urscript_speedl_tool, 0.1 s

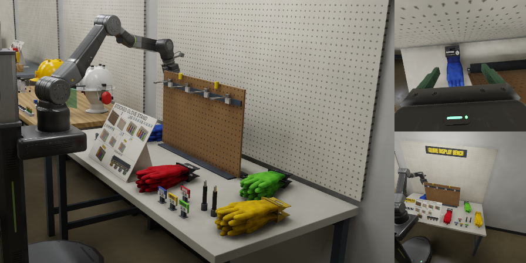R -112 394 2549, 25 95 17, 58 -1 -81, 103. Base. Camera 718, 1 25 97, 100 -4 0

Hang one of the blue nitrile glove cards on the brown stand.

speedl(in_tool([-0.018, -0.078, 0.220, 0.02, 0.05, 0.06]), a=5)
rq_move(17)
set_base([0.000, 0.000, 0.00])
